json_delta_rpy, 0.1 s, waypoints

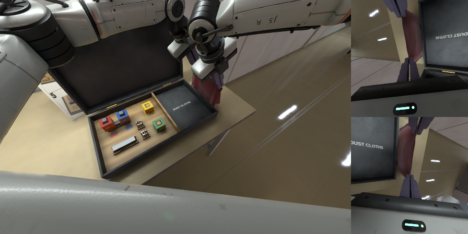R 536 -129 963, 32 -41 -85, 50 -69 52, 2. L 650 -42 964, 33 -41 -85, -50 69 -52, 5. Base. Head 6 54. Camera 143 7 1268, 58 6 -81, 10 -100 0

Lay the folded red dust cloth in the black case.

{"right": {"position": {"x": -26.5, "y": 32.8, "z": -6.1}, "rotation": {"roll": 2.8, "pitch": 1.2, "yaw": -2.2}, "grip": 0.00}, "left": {"position": {"x": -26.0, "y": 33.6, "z": -6.3}, "rotation": {"roll": 1.1, "pitch": 0.4, "yaw": -1.0}, "grip": 0.02}, "base": {"forward": -0.1, "left": 0.0, "turn_left": 0.0}, "head": {"pan": 0.9, "tilt": -0.4}}
